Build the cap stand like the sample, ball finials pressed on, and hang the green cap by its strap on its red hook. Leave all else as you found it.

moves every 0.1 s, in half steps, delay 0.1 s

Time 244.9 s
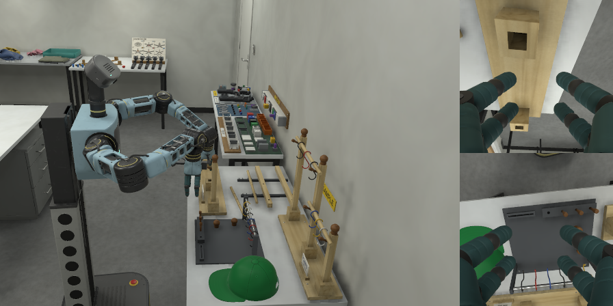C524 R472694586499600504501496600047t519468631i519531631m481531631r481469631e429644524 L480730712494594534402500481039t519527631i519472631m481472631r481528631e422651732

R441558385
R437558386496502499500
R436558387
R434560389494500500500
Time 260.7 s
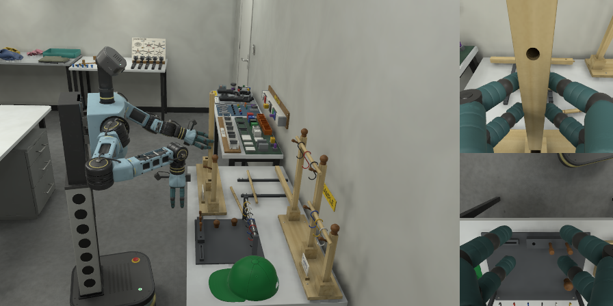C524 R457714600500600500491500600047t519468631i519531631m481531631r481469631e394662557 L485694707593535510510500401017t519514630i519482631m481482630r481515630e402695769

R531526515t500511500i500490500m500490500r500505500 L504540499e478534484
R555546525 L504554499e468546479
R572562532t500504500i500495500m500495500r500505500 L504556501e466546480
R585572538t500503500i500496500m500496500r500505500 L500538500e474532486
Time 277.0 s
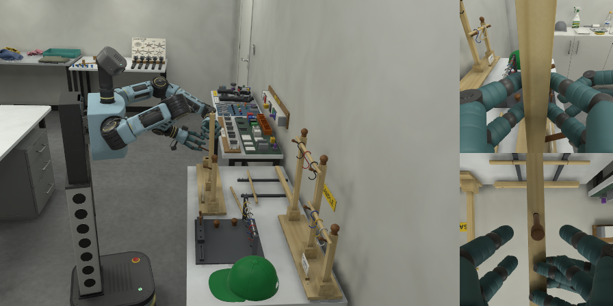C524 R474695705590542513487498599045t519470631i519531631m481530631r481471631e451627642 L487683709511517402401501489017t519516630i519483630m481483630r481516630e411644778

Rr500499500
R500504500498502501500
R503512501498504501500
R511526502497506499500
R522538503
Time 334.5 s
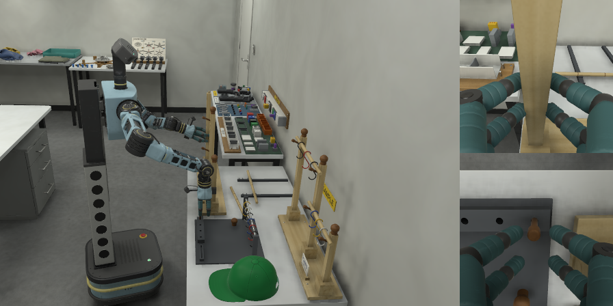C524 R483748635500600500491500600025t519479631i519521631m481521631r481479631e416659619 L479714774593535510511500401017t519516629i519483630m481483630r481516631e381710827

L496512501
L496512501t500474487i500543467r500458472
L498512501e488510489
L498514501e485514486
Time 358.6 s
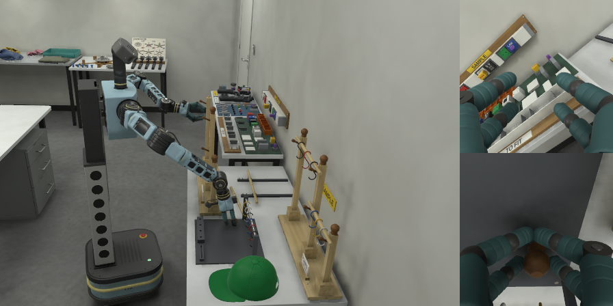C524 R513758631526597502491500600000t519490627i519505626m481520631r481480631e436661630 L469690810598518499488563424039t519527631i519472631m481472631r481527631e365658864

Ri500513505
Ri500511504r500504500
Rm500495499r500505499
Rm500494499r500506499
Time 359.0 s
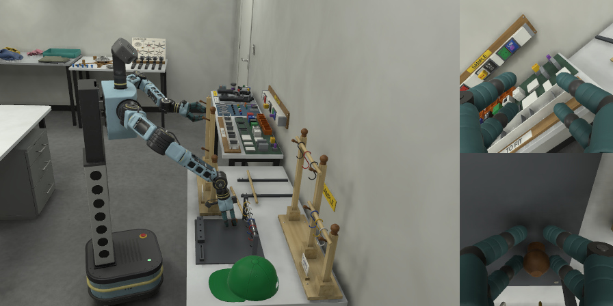C524 R513758631526597502491500600017t519483631i519516631m481521632r481479632e436661630 L469690810598518499488563424039t519527631i519472631m481472631r481527631e365658864

Rr500507499
Rm500493498r500507498
Rr500508498
Rm500492498
Rr500509498
Rm500491498r500509497
Rm500491497r500510497
Rm500490497
Rr500511497
R498486501m500489497r500511496 L499494503503500501500
R498466501m500489496r500512496 L502486506508502506500
R497436497m500488496 L505474509517504513500
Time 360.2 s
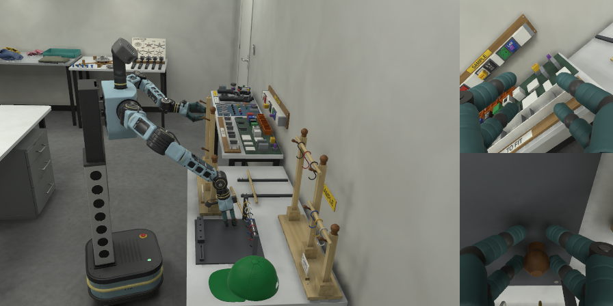C524 R513757631526597502491500600019t519482631i519517631m481520632r481480632e435661630 L469690810598519499487564424039t519527631i519472631m481472631r481527631e365658864

R494410489r500512496 L508464512527508518500
R490390478m500487496r500513496 L510454516534510524500
R486378465500498500500 L512448517534510526500
R482368460499498503500m500486495r500514495 L512440517535510528500
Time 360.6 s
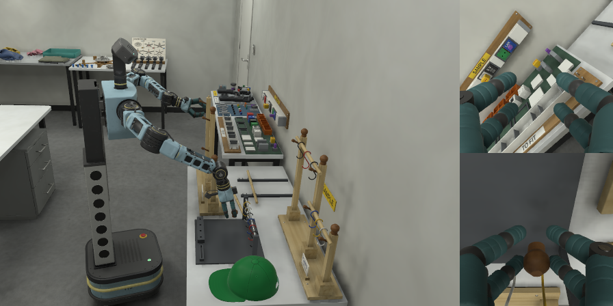C524 R512743629526597502491500600019t519482631i519518631m481520632r481480632e430658626 L471685812596529499477573435039t519527631i519472631m481472631r481527631e364653864

R484362465 L512434515535510528500e508436493
R487358479499498503500m500485495r500515495 L510424516536512530500e511430488
R491356499499498503500 L508414516536512530500e511424483
R496356518499498503500r500515494 L505404515534512531500
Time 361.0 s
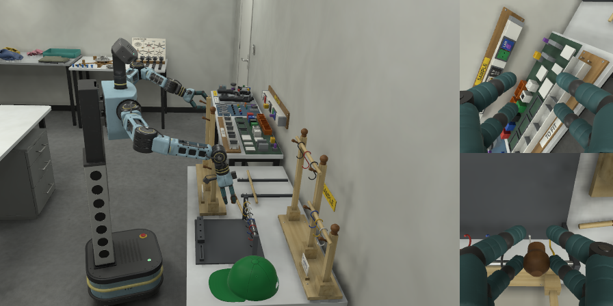C524 R510721624525597502490500600019t519482631i519518631m481520632r481480632e421656621 L474674815590544501462579453039t519527631i519472631m481472631r481527631e365643863

R498360539499498503500m500484494r500516494 L502392512534512531500
R502366554499498503500 L498382507530514532500
R503372571m500483494r500516494 L496374499529516534500
R506380585501498502500r500517494 L491372493527518535500
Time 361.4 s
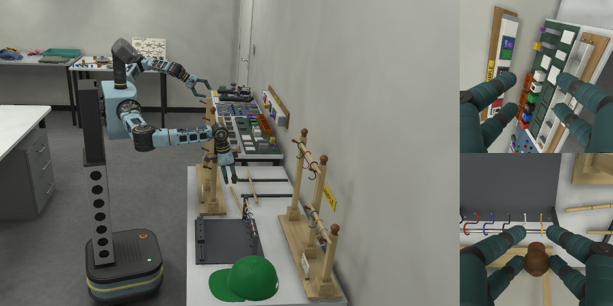C524 R511698630524597502489501599019t519482631i519518631m481520632r481480632e421654621 L474656817581558505445579471039t519527631i519472631m481472631r481527631e367631859

R506388597501498502500 L488374483525520536500e536424452
R505396606m500482493r500518493e548462530 L487388479520520533500e536430450
R503404613 L487408479515516526500
R500408616m500481493 L488436485510512518500
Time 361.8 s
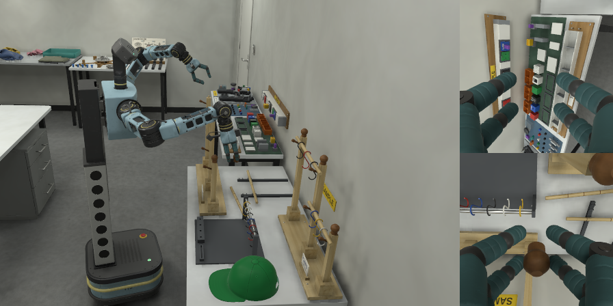C524 R512680645523597502488501599019t519482631i519518631m481520632r481480632e428650625 L473637815568573506428569489039t519527631i519472631m481472631r481527631e372619852

R497414621r500519493 L492466494505506509500
R494422625 L496486499
R493426627m500480492
R490432630r500520492e547450558
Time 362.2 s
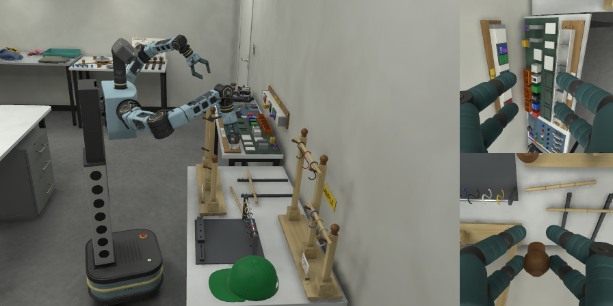C524 R512666665523597502488501599019t519482631i519518631m481520632r481480632e436643631 L472631813564576506424565494039t519527631i519472631m481472631r481527631e375615848

R488434631m500479492
R484438632
R480442634r500521492
R476446633m500478491
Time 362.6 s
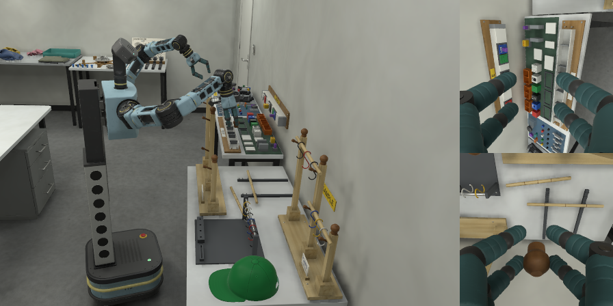C524 R511656687523597502488501599019t519482631i519518631m481520632r481480632e443635641 L472631813564576506424565494039t519527631i519472631m481472631r481527631e375615848

R474450634r500522491e532454582
R470452633e527454584
R465454633m500477491e522454588
R459456633r500523491e517458592
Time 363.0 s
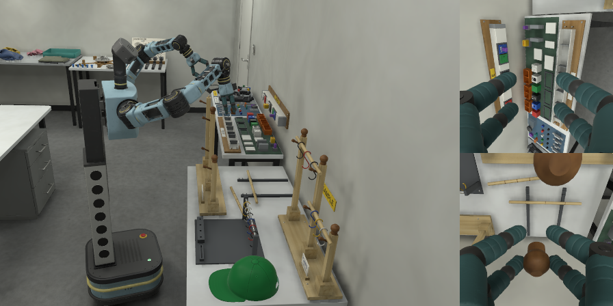C524 R507647709523597502488501599019t519482631i519518631m481520632r481480631e449628654 L472631813564576506424565494039t519527631i519472631m481472631r481527631e375615848

R455458634501500497500m500477490
R450460631m500476490r500523490
R446464631r500524490
R438468627
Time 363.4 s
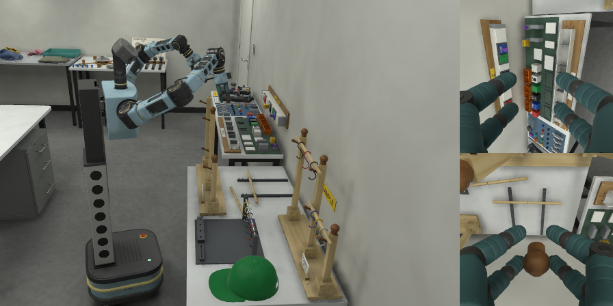C524 R501640731524597502489501599019t519482631i519518631m481520631r481480631e451621669 L472631813564576506424565494039t519527631i519472631m481472631r481527631e375615848

R433470625502502499500m500475490e487468598
R425472621503502497500r500525490
R420474618m500475489r500525489
R417476615
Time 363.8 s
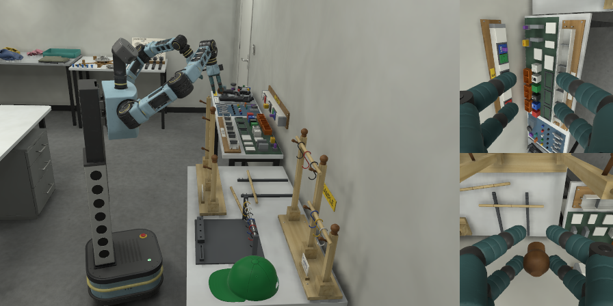C524 R490635752525597502490501599019t519482631i519518631m481520632r481480632e450615685 L472631813564576506424565493039t519527631i519472631m481472631r481527631e375615848

R416480613m500474489r500526489
R430496596502500499500
R452520569m500474488e483500550
R474532536m500473488r500527488
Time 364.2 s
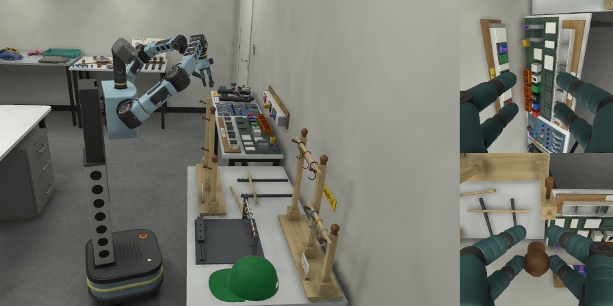C524 R477633771525597502490500599019t519482631i519518631m481520632r481480632e445613701 L472631814564576506424565493039t519527631i519472631m481472631r481527631e375615848

R490526514502500499500
hold
Rr500528488
Rm500472487
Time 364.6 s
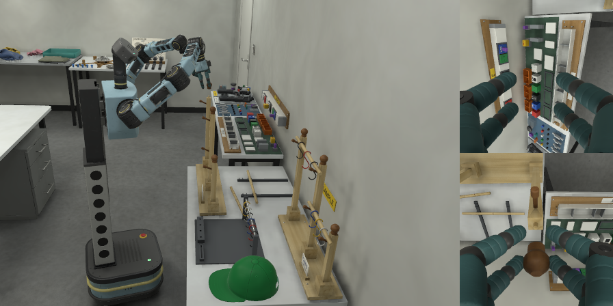C524 R476637774526597503490500599019t519482631i519518631m481519631r481480631e445613704 L472631813564576506424565494039t519527631i519472631m481472631r481527631e375615848

Rr500528487
Rr500529487
Rm500471487
R500500494 L498498494
R499500492m500471486r500529486 L499498492
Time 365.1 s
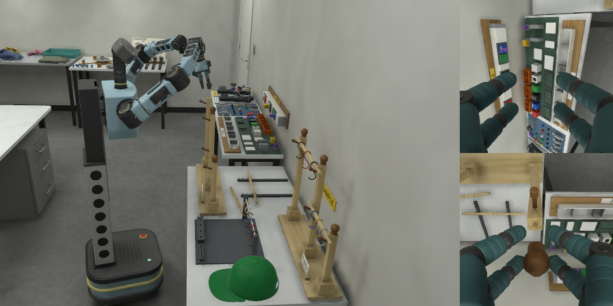C524 R476637774525597503490500599019t519482631i519518631m481520632r481481632e445613704 L472631814564576506424565493039t519527631i519472631m481472631r481527631e375615848

Rr500530486
R497500492m500470486
hold
hold
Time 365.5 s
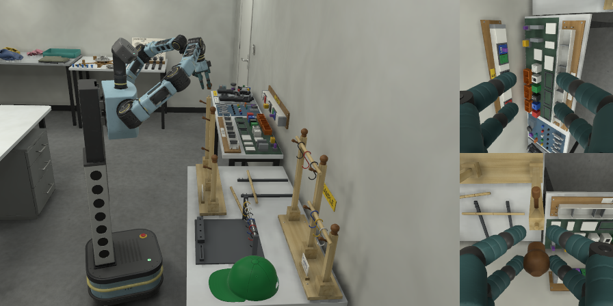C524 R476637774525597503490500599019t519482631i519518631m481519631r481481631e445613703 L472631813564576506424565493039t519527631i519472631m481472631r481527631e375614848

Rm500469485r500531485
hold
R497508499
R497522499
R497534499m500468484r500532484
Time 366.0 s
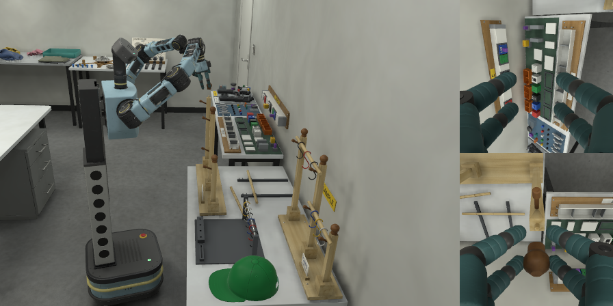C524 R476638774525597503490500599019t519482631i519518631m481519631r481481631e446613703 L472631813564576506424565493039t519527631i519472631m481472631r481527631e375614848

R497538499
R497532497502502499500
hold
Rm500467484r500533484
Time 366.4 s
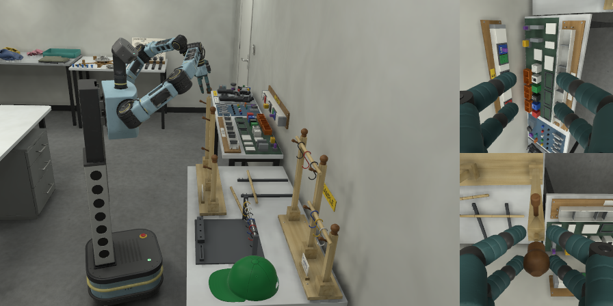C524 R476644774526597503490500600019t519482631i519518631m481519631r481481631e448615701 L472631813564576506424565493039t519527631i519472631m481472631r481527631e375614848

Rm500467483
Rr500533483
hold
R499500498m500466483r500534483
R499504498501498502500
R499508498m500466482r500534482
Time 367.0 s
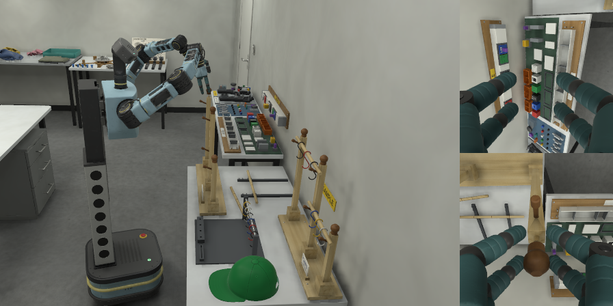C524 R475645774526597503491499600019t519482631i519518631m481519632r481481631e448616700 L472631813564576506424565493039t519527631i519472631m481472631r481527631e375614848

R499510498
R497510499
R497510497m500465482r500535482
R497510497m500465481
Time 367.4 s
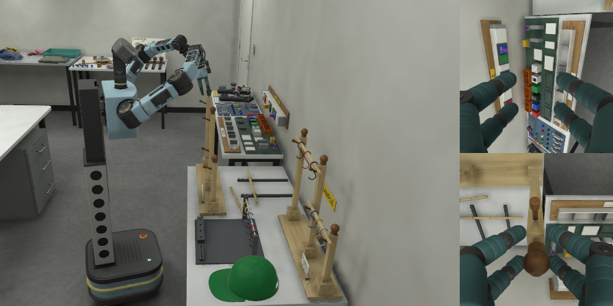C524 R476646774525597504490499599019t519482631i519518631m481519631r481481631e449617700 L472631813564576506424565493039t519527631i519472631m481472631r481527631e375614848

R499510496r500535481
R499510496
Rm500464481r500536481
hold
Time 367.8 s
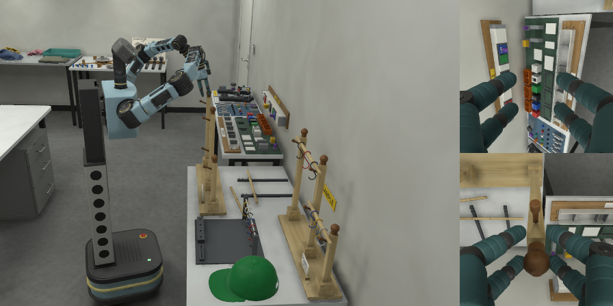C524 R476648774525597504490499599019t519482631i519518631m481519631r481481631e449617700 L472631813564576506424565493039t519527631i519472631m481472631r481527631e375614848

R497500499m500464480
Rr500536480
Rm500463480
Rr500537480
Rm500463479
Rt500493500i500507500m500469482r500531483
Rt500486500i500514500m500476486r500523486
Rm500479487r500521487
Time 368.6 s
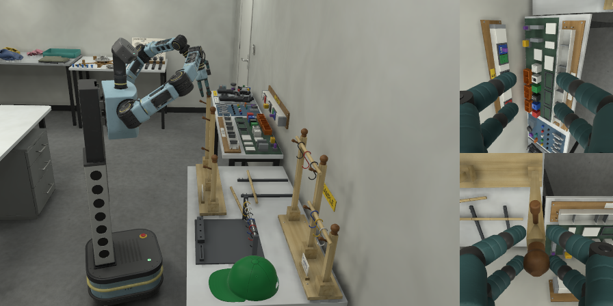C524 R476648774525597504490499599021t519481631i519519631m481519631r481481631e450618700 L472631813564576506424565493039t519527631i519472631m481472631r481527631e375614848

R499498498m500481488r500519488
Rm500483490r500518490
Rm500485492r500516492
Rm500486494r500514494
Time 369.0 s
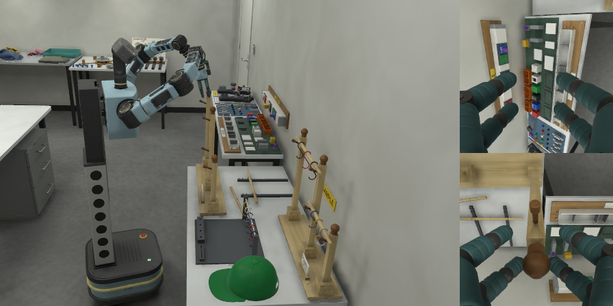C524 R476648774525597504490499599046t519469631i519531631m481520628r481480628e450618700 L472631813564576506424565493039t519527631i519472631m481472631r481527631e375614848

Rm500488496r500512495
Rm500490497r500510497
Rm500492498r500508498
Rm500494499r500506499
Rm500496500r500504499
Rm500498500r500502500
Rm500500501r500500501
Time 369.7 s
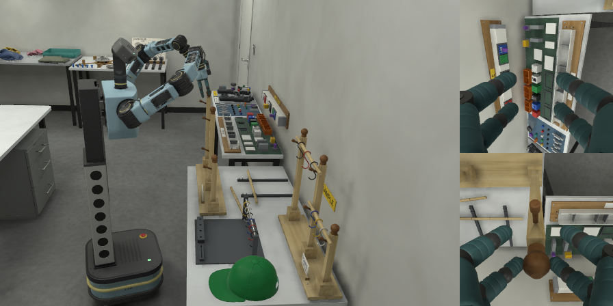C524 R476648774525597504490499599047t519468631i519531631m481521629r481479629e450618700 L472631813564576506424565493039t519527631i519472631m481472631r481527631e375614848

Rm500501501r500498501
Rm500503501r500497501
Rm500505501r500495501
Rm500508501r500493501
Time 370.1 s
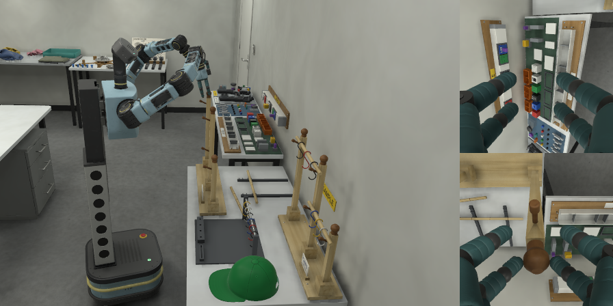C524 R476648774525597504490499599047t519468631i519531631m481523630r481477630e450618700 L472631813564576506424565493039t519527631i519472631m481472631r481527631e375614848

Rm500507501r500493501
Rm500506501r500494501
R501502497499500503500
R512512498497500516500
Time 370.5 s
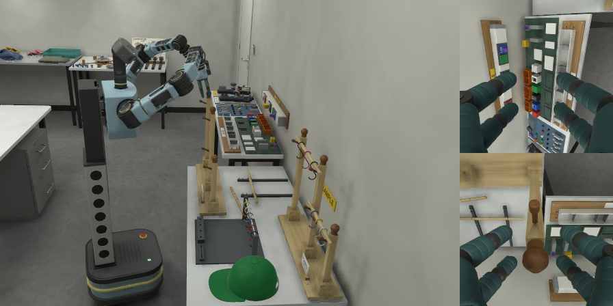C524 R476648774525597504490499599047t519468631i519531631m481530631r481470631e450618700 L472631813564576506424565493039t519527631i519472631m481472631r481527631e375614848

R527522499495500529500
R539528502494500538500
R540536501494500538500
R527554499496500527500
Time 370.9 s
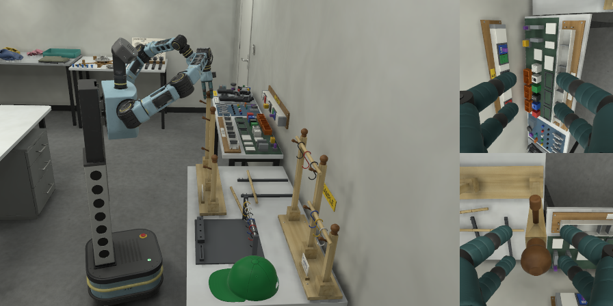C524 R480652774509600501490500599047t519468631i519531631m481531631r481469631e450621704 L472631813564576506424565493039t519527631i519472631m481472631r481527631e375614848

R512566498e514532504
R501564496e517524488
R499552496
R497538497
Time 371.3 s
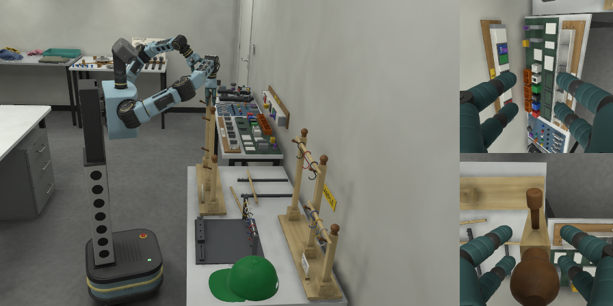C524 R482662775500600499490501599047t519468631i519531631m481532631r481469631e452626707 L472631813564576506424565493039t519527631i519472631m481472631r481527631e375615848

R499530496
R499526498
R499524496
R497522497
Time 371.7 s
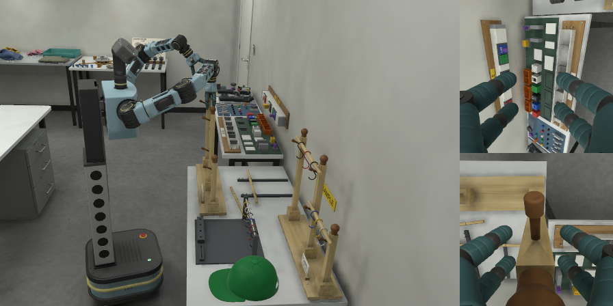C524 R482666774500600500490500600047t519468631i519531631m481532631r481469631e454629705 L472631813565576506424565493039t519527631i519472631m481472631r481527631e375615848

R499520498
hold
hold
R502518499500500500500 L502500499
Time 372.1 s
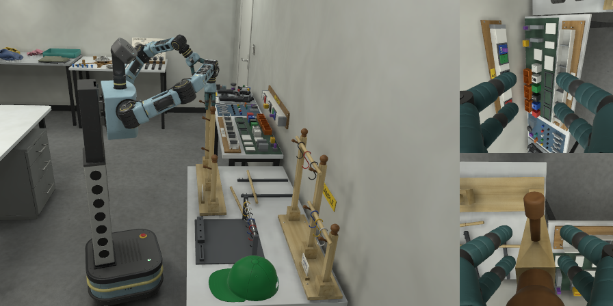C524 R482667774500600500490500600047t519468631i519531631m481532631r481469631e454629705 L472631813565576506424565494039t519527631i519472631m481472631r481527631e376615848

hold
R501512497
R499504498
R499490498
R499476498499500498500
R499450498501500489500
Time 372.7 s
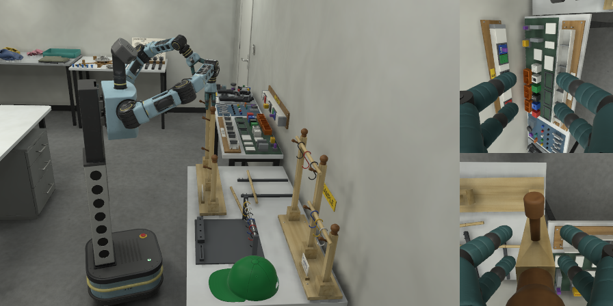C524 R482666774500600500490500600047t519468631i519531631m481532631r481469631e454629705 L472631813564576506424565493039t519527631i519472631m481472631r481527631e376615848

R495420498502500480500
R492396496504500469500e472442499
R492384496505500465500e463436498
R490390491503492467500
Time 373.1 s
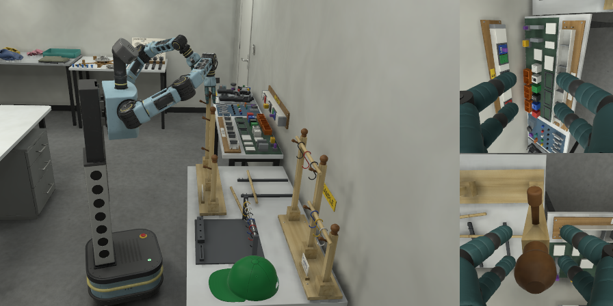C524 R482656775508600501490500600047t519468631i519531631m481532631r481469631e451624706 L472631813564576506424565493039t519527631i519472631m481472631r481527631e375615848

R488412483500480477500
R485438475495468487500
R483460468492460496500
R481474464492454501500
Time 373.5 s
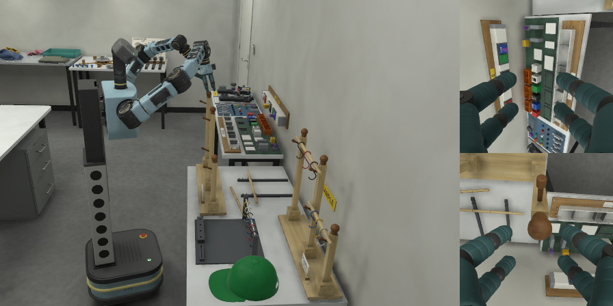C524 R481640773523597503481501598047t519468631i519531631m481532631r481469631e447615703 L472631813564576506424565493039t519527631i519472631m481472631r481527631e375615848

R481480464491452503500
R479484465491452503500e502490470
R480486467489454504500e497484472
R480488467489454506500e497484472
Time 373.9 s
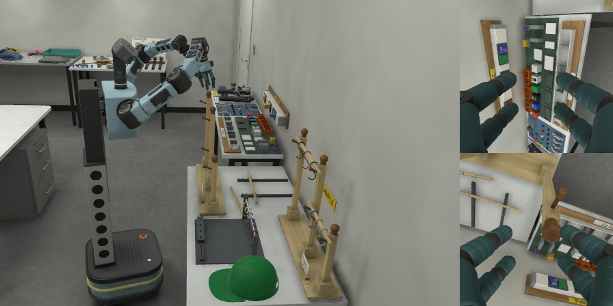C524 R478636768522598504456506590047t519468631i519531631m481532631r481469631e447614698 L472631813564576506424565493039t519527631i519472631m481472631r481527631e375615848

R480488467489454506500e493484473
R482490466489452506500e493486475
R483492468489452506500e497492478
R483492468489452506500e497492478
